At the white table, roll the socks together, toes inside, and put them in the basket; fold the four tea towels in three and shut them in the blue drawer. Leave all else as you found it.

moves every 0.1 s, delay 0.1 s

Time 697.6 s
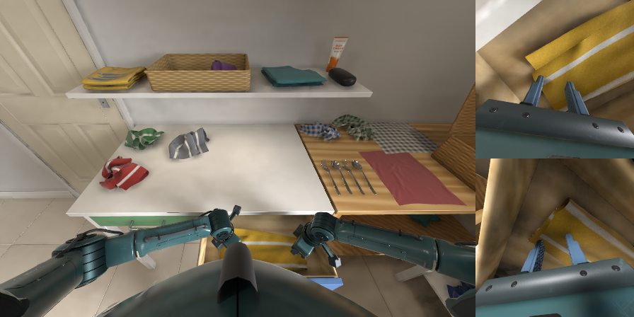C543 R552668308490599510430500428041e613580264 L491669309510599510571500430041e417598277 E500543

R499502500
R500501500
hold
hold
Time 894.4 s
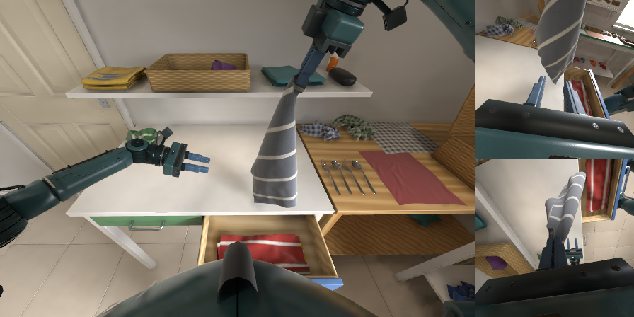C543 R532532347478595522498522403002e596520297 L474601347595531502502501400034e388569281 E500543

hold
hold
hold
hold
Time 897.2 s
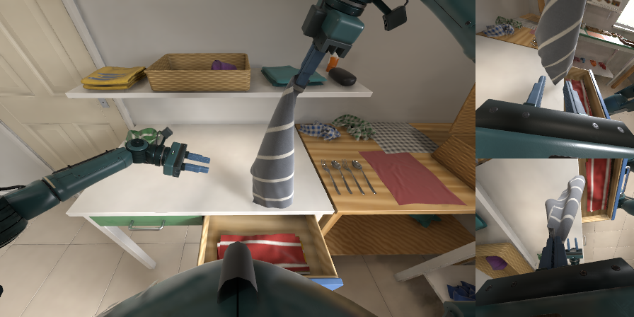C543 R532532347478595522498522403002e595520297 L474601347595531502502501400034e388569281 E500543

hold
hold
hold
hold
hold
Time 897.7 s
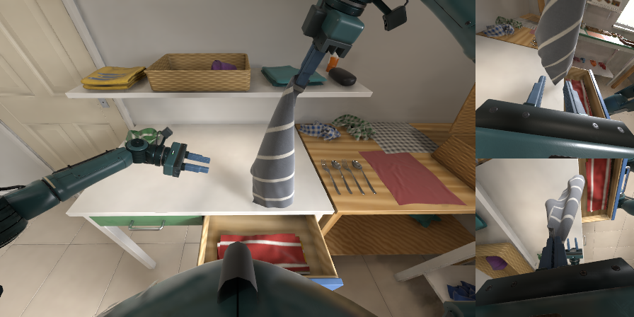C543 R532532347478595522498522403002e595520297 L474601347595531502502501400034e388569281 E500543

hold
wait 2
R500499501500499498500
R500499502501497496500
R499498503502495493500e494488500
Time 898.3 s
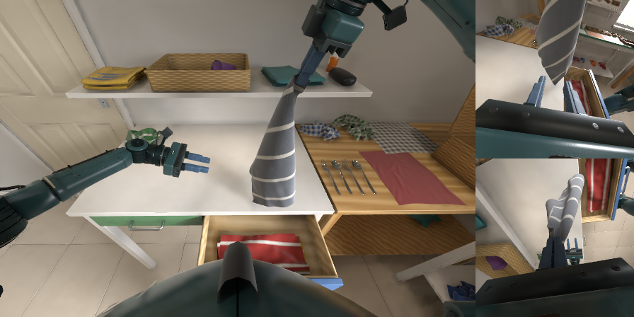C543 R532532348478595522499522403002e595519297 L474601347595531502502501400034e388569281 E500543

R498498504503494490500e492482499
R497497504504493488500e490478498
R498498505504492487500e488481499
R498498505504491487500e487485501
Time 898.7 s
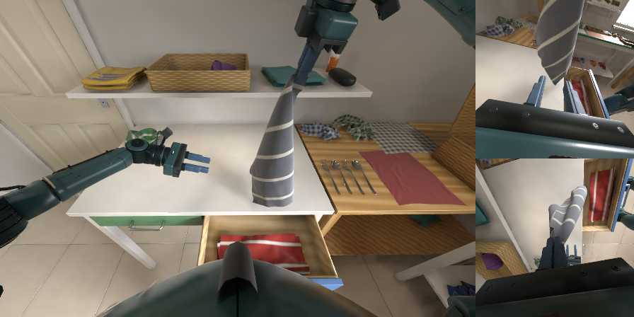C543 R531532349489596524510525404002e592513297 L474601347595531502502501400034e388569281 E500543

R498498505504491487500e487484500
R498497505504492487500e487482498
R498497505504492487500e487485499
R498497505504492487500e488489500
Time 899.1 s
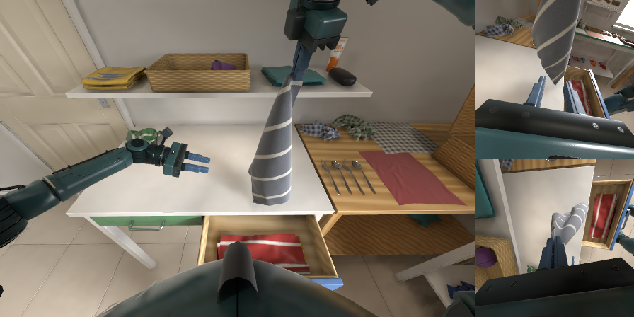C543 R530531351504596529527527408002e586506296 L474601347595531502502501400034e388569281 E500543

R498498505504492487500e488488499
R498498505504492487500e487485497
R497497505504492487500e487487498
R497497506504492487500e487491500
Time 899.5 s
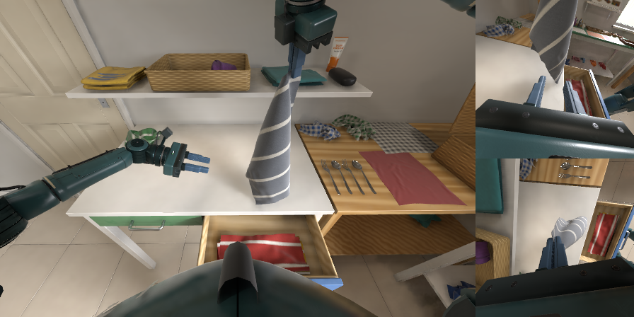C543 R530530353518592536542526413002e581501296 L474601347595531502502501400034e388569281 E500543

R498498506503491487500
R498498505503491487500
R498498505504492487500
R498498505504492487500
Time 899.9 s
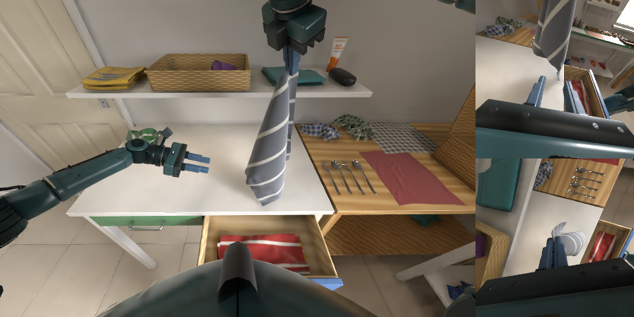C543 R529529356530585543557520420002e576498296 L474601347595531502502501400034e388569281 E500543

R498498505504492487500
R498498505504492487500
R497498505504492487500
R498497505503492488500
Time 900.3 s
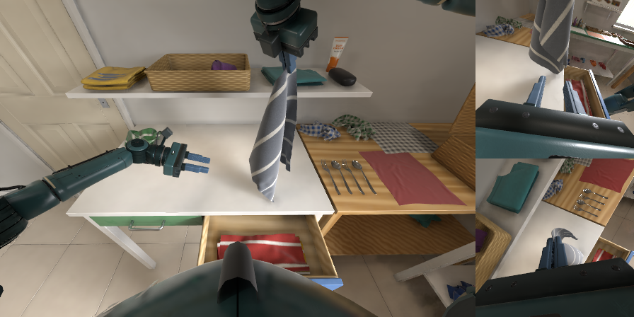C543 R528528358540575552569513429002e573496296 L474601347595531502502501400034e388569281 E500543

R498498505503493488500
R499499504502494491500
R499499502502496495500
R500499501501498498500
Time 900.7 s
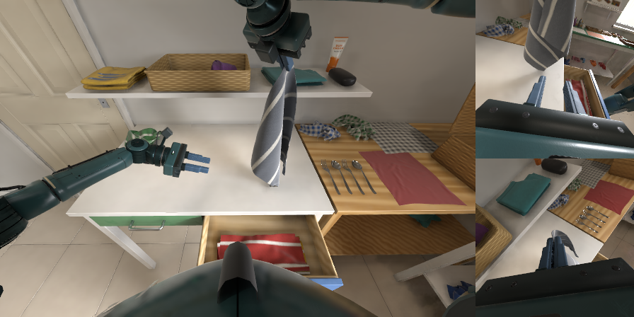C543 R527527360546566560577504436002e570495296 L474601347595531502502501400034e388569281 E500543

hold
hold
hold
hold
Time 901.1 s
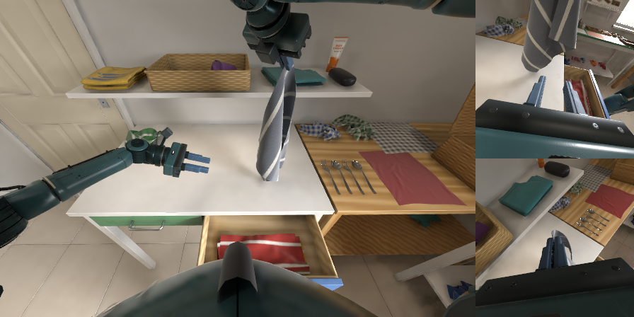C543 R527527360546564561578503438002e570495296 L474601347595531502502501400034e388569281 E500543

hold
hold
hold
hold
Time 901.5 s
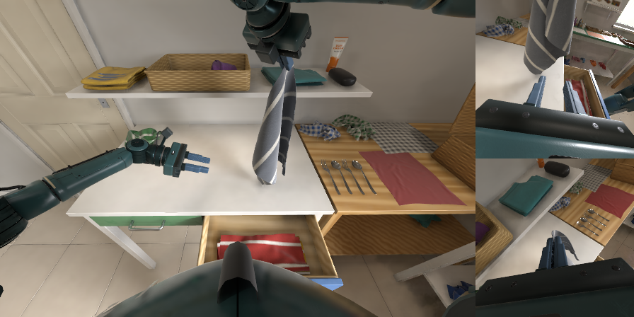C543 R527527360546564561578503438002e570495296 L474601347595531502502501400034e388569281 E500543

hold
hold
hold
hold
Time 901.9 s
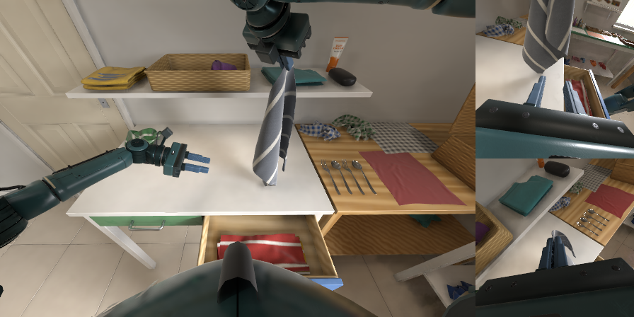C543 R527527360546564561578503438002e570495296 L474601347595531502502501400034e388569281 E500543

hold
hold
hold
hold
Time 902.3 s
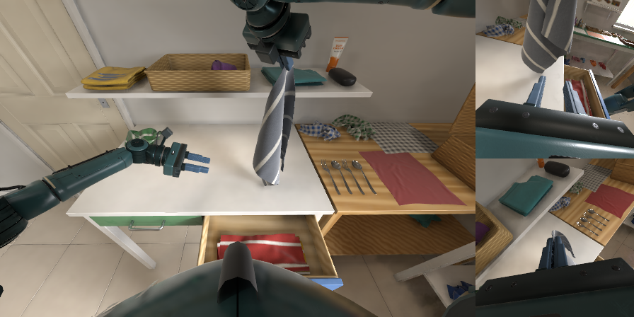C543 R527527360546564561578503438002e570495296 L474601347595531502502501400034e388569281 E500543

hold
hold
hold
hold
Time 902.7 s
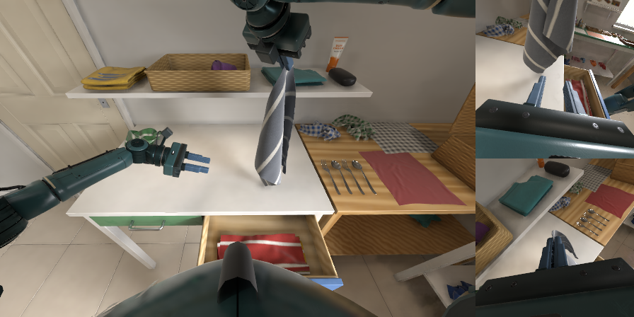C543 R527527360546564561578503438002e570495296 L474601347595531502502501400034e388569281 E500543

hold
hold
hold
hold
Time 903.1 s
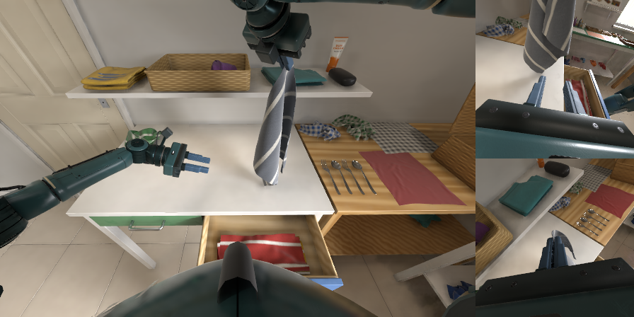C543 R527527360546564561578503438002e570495296 L474601347595531502502501400034e388569281 E500543

hold
hold
hold
hold
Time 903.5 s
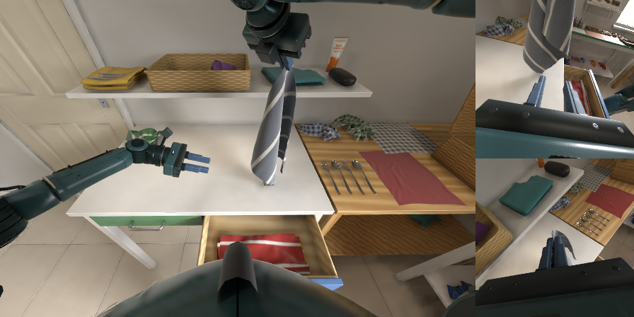C543 R527527360546564561578503438002e570495296 L474601347595531502502501400034e388569281 E500543

hold
hold
hold
hold
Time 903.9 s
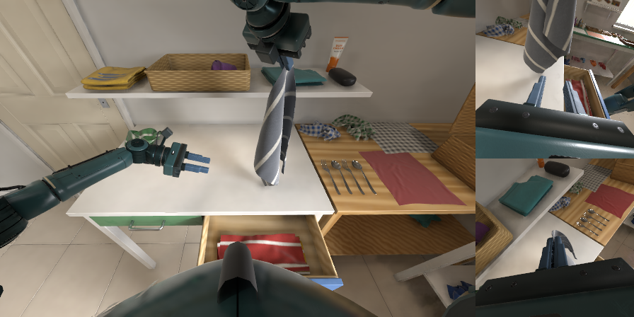C543 R527527360546564561578503438002e570495296 L474601347595531502502501400034e388569281 E500543

hold
hold
hold
hold
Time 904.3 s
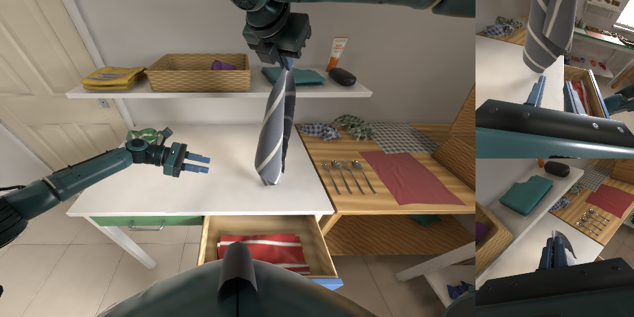C543 R527527360546564561578503438002e570495296 L474601347595531502502501400034e388569281 E500543

hold
hold
hold
hold
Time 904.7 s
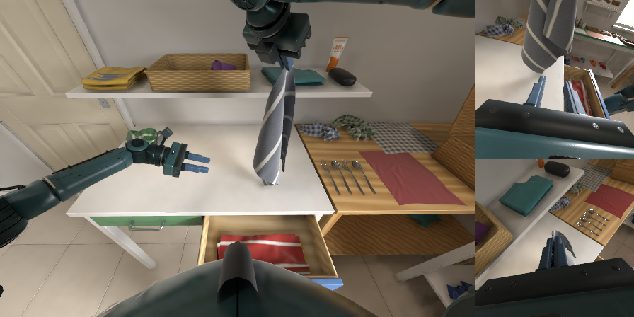C543 R527527360546564561578503438002e570495296 L474601347595531502502501400034e388569281 E500543

hold
hold
hold
hold
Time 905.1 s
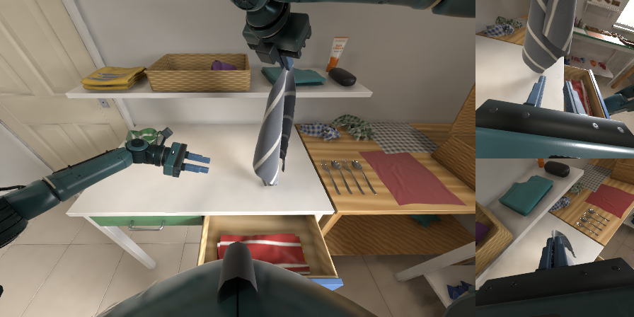C543 R527527360546564561578503438002e570495296 L474601347595531502502501400034e388569281 E500543

hold
hold
hold
hold
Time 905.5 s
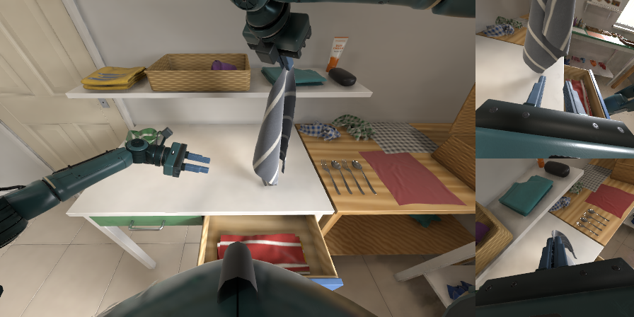C543 R527527360546564561578503438002e570495296 L474601347595531502502501400034e388569281 E500543

hold
hold
hold
hold
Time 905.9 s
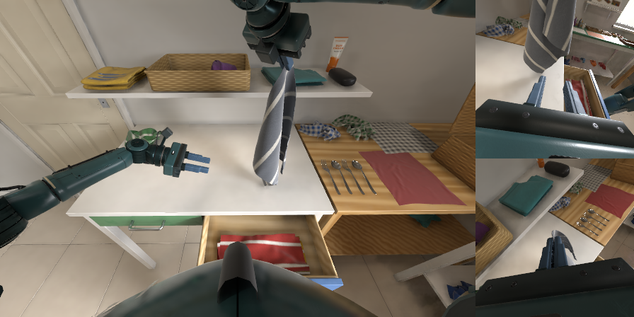C543 R527527360546564561578503438002e570495296 L474601347595531502502501400034e388569281 E500543

hold
hold
hold
hold
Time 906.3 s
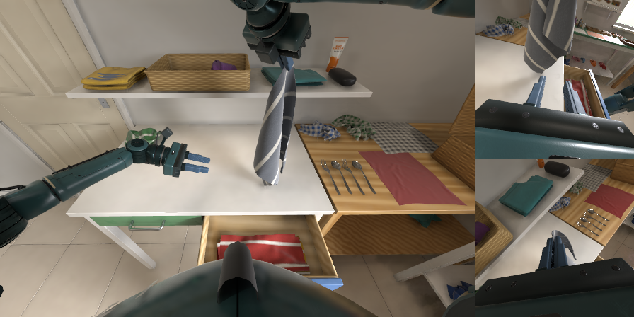C543 R527527360546564561578503438002e570495296 L474601347595531502502501400034e388569281 E500543

hold
hold
hold
hold
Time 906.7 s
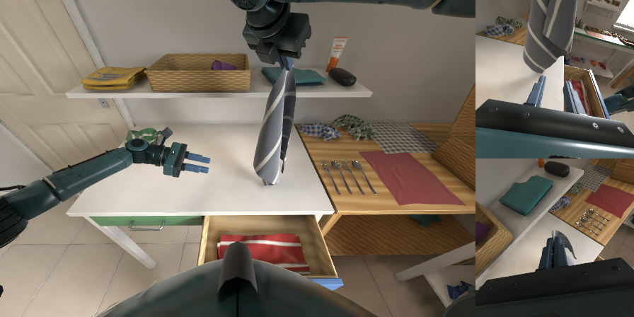C543 R527527360546564561578503438002e570495296 L474601347595531502502501400034e388569281 E500543

hold
hold
hold
hold
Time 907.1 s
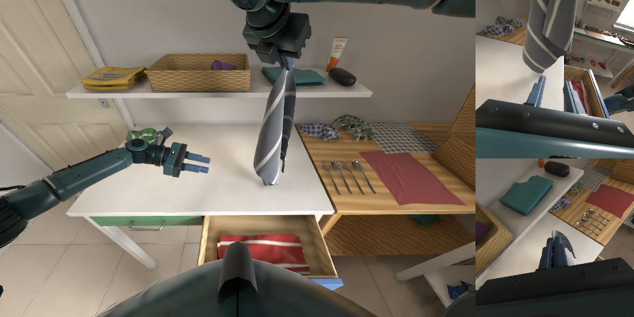C543 R527527360546564561578503438002e570495296 L474601347595531502502501400034e388569281 E500543

hold
hold
hold
hold
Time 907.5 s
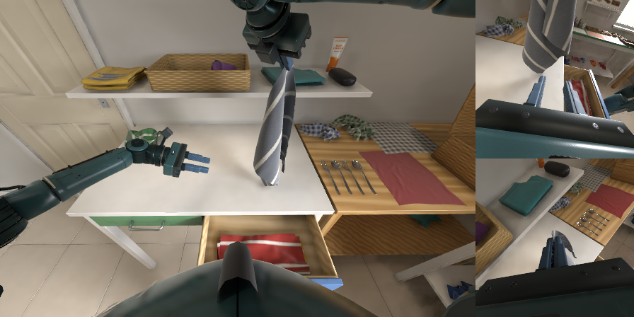C543 R527527360546564561578503438002e570495296 L474601347595531502502501400034e388569281 E500543

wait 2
R500499498500498500500 L500500500500501500500
R500498497499495500500 L501499500500502500500
R500497494499490500500e513496493 L502497499500503500500
R500496492499486500500 L502496499499504500500
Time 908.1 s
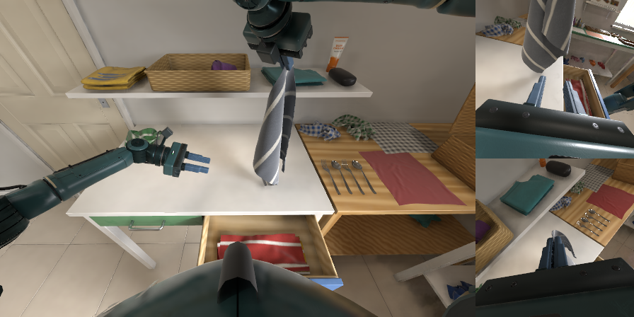C543 R527527359544565562580503440002e572495295 L475601347595531500500501400034e388569281 E500543

R500496491499484500500 L503495498499505500500
R500495491499483500500 L503494499500506500500
R500495491499483501500 L503495499500506500500
R500495490498483501500 L503496499500506500500
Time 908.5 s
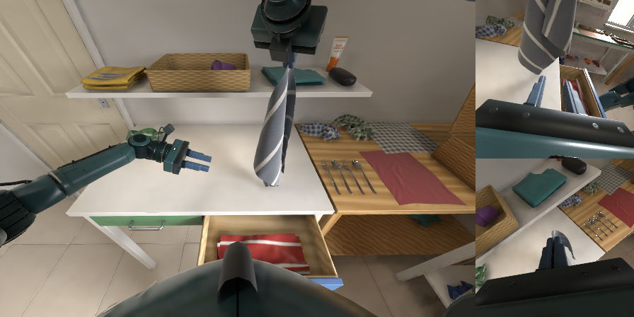C543 R527525356530565569591502459002e581494292 L475599347595531494493500400034e390568284 E500543

R500496490498483500500 L503495499500505500500
R500496491499482500500 L503495499500505500500
R499495491499482500500 L503495499500506500500
R500495491499483501500 L503495499500506500500
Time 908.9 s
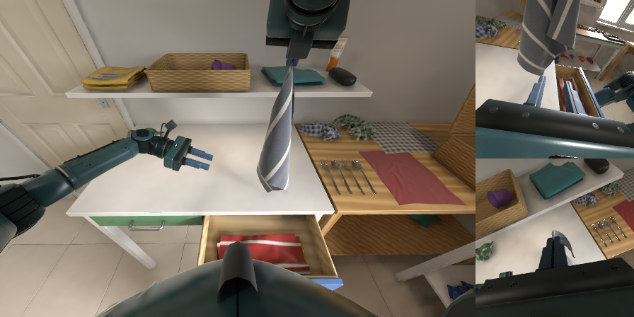C543 R527523352511567573599502483002e591497288 L477596346594531486485500401034e393567287 E500543

R500496490499483501500e521506489 L503495499500505500500
R500496491499483500500 L503496498500505500500
R500497491499483500500 L504495498500506500500
R500500492498483500500 L504495499500506500500
